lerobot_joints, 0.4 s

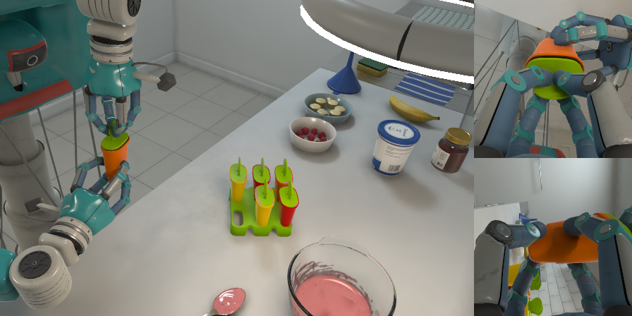R joints 37 25 -36 73 139 -77 -45, 421 -39 139, -33 93 14, 71 15 68, 29, tips 0 -17 122, 22 0 123, 0 25 123, -18 0 122. L joints 121 24 -105 83 132 -67 -136, 420 -25 223, -5 -6 -100, 92 -39 -2, 1, tips 0 8 122, 9 0 122, 0 -7 122, -8 0 122. Torso joints 536. Camera 889 -396 602, -42 68 -60, 82 56 7
{"right_j1.pos": 37.0, "right_j2.pos": 25.3, "right_j3.pos": -36.0, "right_j4.pos": 72.8, "right_j5.pos": 139.4, "right_j6.pos": -76.9, "right_j7.pos": -45.3, "right_grip.pos": 23, "right_thumb_x.pos": 0.0, "right_thumb_y.pos": -17.2, "right_thumb_z.pos": 122.4, "right_index_x.pos": 21.7, "right_index_y.pos": 0.0, "right_index_z.pos": 122.8, "right_middle_x.pos": 0.0, "right_middle_y.pos": 25.0, "right_middle_z.pos": 123.3, "right_ring_x.pos": -18.4, "right_ring_y.pos": 0.0, "right_ring_z.pos": 122.5, "left_j1.pos": 121.4, "left_j2.pos": 24.1, "left_j3.pos": -104.6, "left_j4.pos": 82.8, "left_j5.pos": 132.4, "left_j6.pos": -66.7, "left_j7.pos": -135.7, "left_grip.pos": 1, "left_thumb_x.pos": 0.0, "left_thumb_y.pos": 7.6, "left_thumb_z.pos": 122.2, "left_index_x.pos": 8.5, "left_index_y.pos": 0.0, "left_index_z.pos": 122.0, "left_middle_x.pos": 0.0, "left_middle_y.pos": -7.0, "left_middle_z.pos": 122.4, "left_ring_x.pos": -7.7, "left_ring_y.pos": 0.0, "left_ring_z.pos": 121.8, "t1.pos": 536.1}

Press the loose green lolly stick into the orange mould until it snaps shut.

{"right_j1.pos": 37.0, "right_j2.pos": 25.3, "right_j3.pos": -36.0, "right_j4.pos": 72.8, "right_j5.pos": 139.5, "right_j6.pos": -76.8, "right_j7.pos": -45.3, "right_grip.pos": 11, "right_thumb_x.pos": 0.0, "right_thumb_y.pos": -1.8, "right_thumb_z.pos": 113.7, "right_index_x.pos": -3.3, "right_index_y.pos": 2.0, "right_index_z.pos": 109.8, "right_middle_x.pos": 1.0, "right_middle_y.pos": -2.0, "right_middle_z.pos": 110.2, "right_ring_x.pos": 3.6, "right_ring_y.pos": 2.0, "right_ring_z.pos": 109.5, "left_j1.pos": 120.5, "left_j2.pos": 23.6, "left_j3.pos": -104.8, "left_j4.pos": 83.2, "left_j5.pos": 131.4, "left_j6.pos": -65.6, "left_j7.pos": -135.1, "left_grip.pos": 0, "left_thumb_x.pos": 1.0, "left_thumb_y.pos": -9.3, "left_thumb_z.pos": 110.7, "left_index_x.pos": -15.0, "left_index_y.pos": 1.0, "left_index_z.pos": 105.0, "left_middle_x.pos": 3.0, "left_middle_y.pos": 16.6, "left_middle_z.pos": 105.3, "left_ring_x.pos": 13.3, "left_ring_y.pos": 1.5, "left_ring_z.pos": 106.8, "t1.pos": 536.2}
